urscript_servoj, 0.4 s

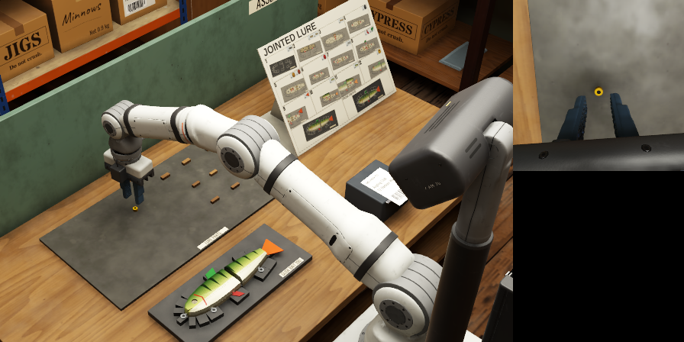R joints -5 63 49 0 68 86, 786 60 57, -1 0 -100, -99 -15 1, 28. Torso joints 471. Base. Camera -351 843 1312, 52 -55 -66, -73 -69 0
servoj([-0.0826, 1.1048, 0.8586, -0.0005, 1.1895, 1.5002])
rq_move(191)
set_torso([0.471])
set_base([0.000, 0.000, 0.0000])

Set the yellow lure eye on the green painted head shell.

servoj([-0.0835, 1.1186, 0.8693, -0.0003, 1.1636, 1.5016])
set_base([0.000, 0.000, 0.0003])
